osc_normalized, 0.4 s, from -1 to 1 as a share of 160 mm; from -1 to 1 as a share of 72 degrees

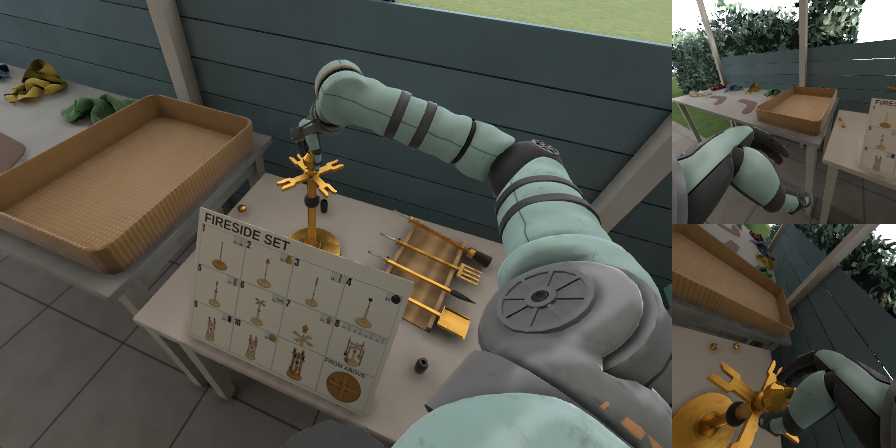R 544 -370 310, -1 -1 -100, 98 -20 -1, 41, tips 13 12 105, 20 65 105, 5 66 105. L 459 358 322, -11 -64 -76, -99 17 0, 46, tips 13 -10 105, 18 -68 105, 3 -69 105. Base. Head -39 44. Camera 96 -51 702, 51 -46 -73, -63 -78 5

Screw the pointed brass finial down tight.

[0.002, -0.007, 0.000, -0.002, 0.004, 0.595, -0.07, 0.000, 0.000, 0.000, 0.000, 0.005, 0.007, 0.000, 0.000, 0.000, 0.000, 0.000, 0.000, 0.000, 0.000, 0.000, -0.16, 0.000, 0.000, 0.000, 0.000, 0.000, 0.000, 0.000, 0.000, 0.000, 0.000, 0.000, 0.000, 0.000, 0.000]
